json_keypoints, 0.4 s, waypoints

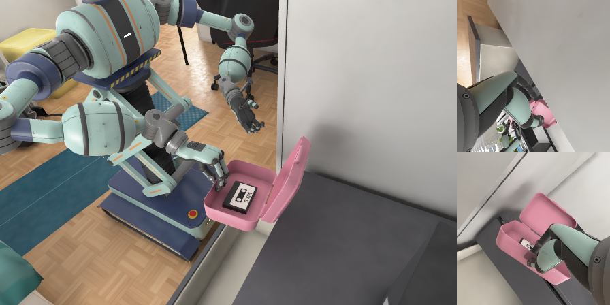R 602 -245 804, 36 -15 -92, 90 31 31, 0, tips 16 37 124, 21 50 125, 4 50 124, -13 49 122. L 565 45 803, 71 -50 50, -40 29 87, 44, tips 15 -17 124, 21 -76 125, 4 -76 125, -12 -77 121. Camera 923 -615 1385, -43 57 -70, 85 51 -10
{"right": {"points": [558.8, -227.5, 914.5, 593.3, -248.0, 800.9, 611.3, -241.9, 807.1], "thumb": [15.8, 37.4, 123.5], "index": [21.1, 49.8, 125.5], "middle": [4.1, 49.6, 124.2], "ring": [-12.6, 49.1, 121.7]}, "left": {"points": [479.7, 104.6, 743.6, 552.6, 54.5, 830.7, 578.1, 36.0, 775.4], "thumb": [15.5, -17.3, 124.1], "index": [20.8, -75.7, 125.3], "middle": [3.6, -76.2, 125.0], "ring": [-12.4, -77.0, 121.2]}}

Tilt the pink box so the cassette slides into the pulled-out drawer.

{"right": {"points": [511.6, -243.1, 909.9, 548.9, -276.3, 800.4, 565.6, -265.9, 804.7], "thumb": [19.0, 72.7, 104.5], "index": [17.7, 24.0, 111.9], "middle": [4.6, 43.3, 120.8], "ring": [-11.1, 42.0, 117.5]}, "left": {"points": [479.6, 104.5, 743.7, 552.5, 54.3, 830.8, 578.0, 35.9, 775.5], "thumb": [15.4, -17.4, 124.1], "index": [20.7, -74.9, 125.2], "middle": [3.7, -75.8, 124.9], "ring": [-12.4, -76.9, 121.7]}}
